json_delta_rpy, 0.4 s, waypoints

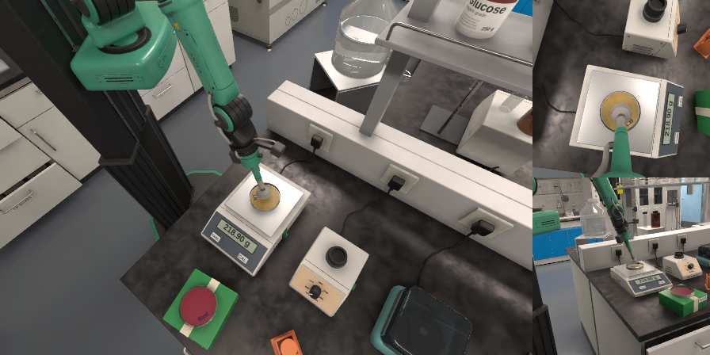R 401 -292 104, 22 -19 -96, -39 -92 9, 40. Camera 413 -638 742, -1 53 -85, 100 -2 -2

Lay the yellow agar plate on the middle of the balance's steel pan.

{"arm": {"position": {"x": -18.6, "y": 15.1, "z": 82.4}, "rotation": {"roll": -1.5, "pitch": -1.9, "yaw": 0.1}}}
